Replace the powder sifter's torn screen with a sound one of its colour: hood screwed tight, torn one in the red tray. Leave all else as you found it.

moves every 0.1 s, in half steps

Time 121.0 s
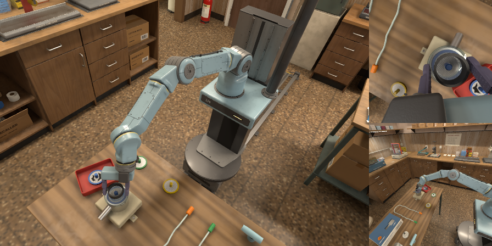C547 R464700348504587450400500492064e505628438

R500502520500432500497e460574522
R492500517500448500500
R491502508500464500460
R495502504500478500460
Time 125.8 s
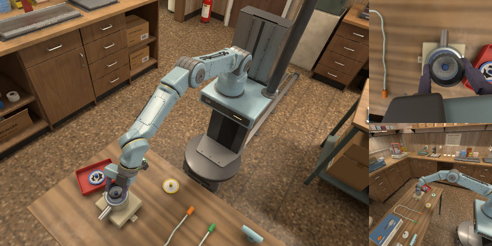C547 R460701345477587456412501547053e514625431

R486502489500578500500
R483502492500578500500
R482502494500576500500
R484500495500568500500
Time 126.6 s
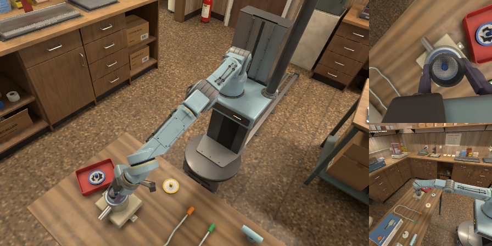C547 R456701343455587480461500592053e527640417

hold
hold
R500500500500502500500
hold
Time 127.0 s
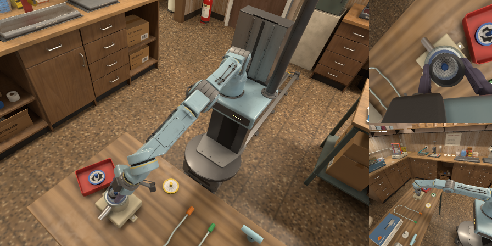C547 R456701343454587480461500592054e527640417

hold
hold
hold
R500500500500498500500
R506500499500478500500
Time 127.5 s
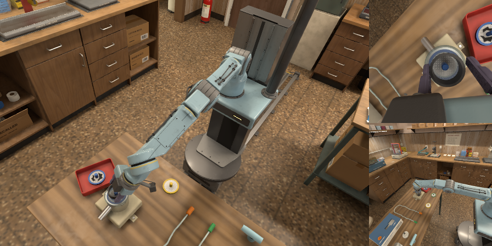C547 R457701343455587479459500591064e528640417

R514500498500452500500
R519498502500434500500
R519502508502424501500
R519500512502422501500
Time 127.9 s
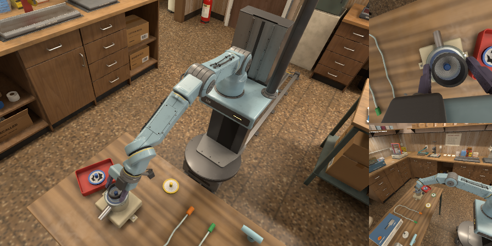C547 R460701343470587461420500560064e523627423

R516500515500424500500
R512500517500424500500
R508500519500424500500
R507500521500424500500e436538549
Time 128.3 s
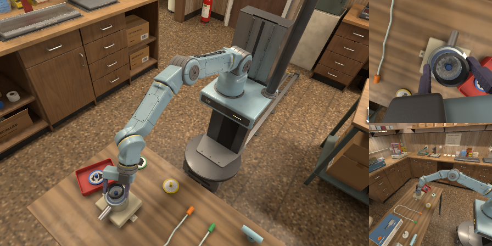C547 R463701347496587451400500507064e509626435

R504500521500422500500e444560543
R498502522498430499497e461572520
R493502515501448498500e487574497
R491502508500462500460e506568479
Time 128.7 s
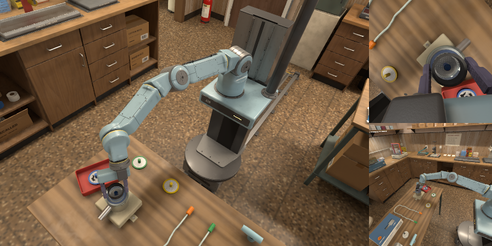C547 R463700351519587454407500463059e501639440

R495502504500478500460
R497502500500492500460
R500502497500510500490
R501502493500528500490
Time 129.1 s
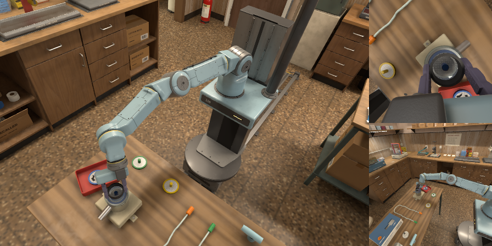C547 R462701350519587454408500462053e502644438

R503502487500548500490e495432519
R501502486500562500500e514420501
R499502484500570500500e538422481
R497502485500572500500e550440465
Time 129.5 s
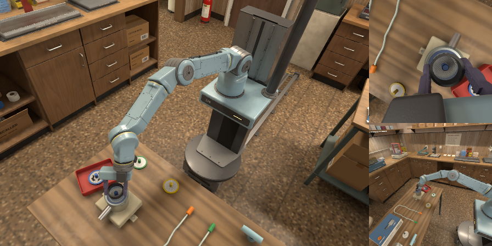C547 R462701347497586450400501506053e504630438

R494502485500576500500
R491502485502574501500
R490502487503574500500
R487502490500574500500
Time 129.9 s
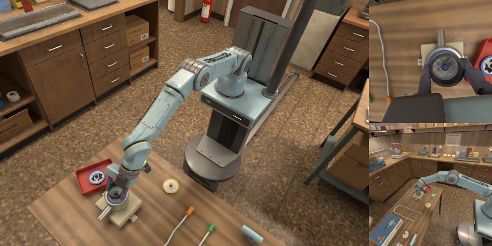C547 R460701344472587459418501557053e517625428

R487502490500566500500
R489500494500554500500
R490500497500544500500
R490500497500540500500
